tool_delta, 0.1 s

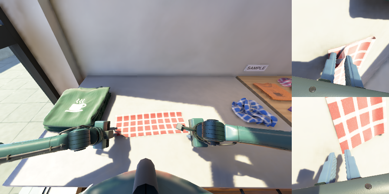R 214 501 298, -1 87 49, 0 -49 87, 18. L -160 510 312, 30 75 59, 0 -62 78, 18. Base. Head 0 41. Camera 1335, 0 66 75, 100 0 0

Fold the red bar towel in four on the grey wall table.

R491497483508500500500 L490503487511506496502 B500500500 E500500
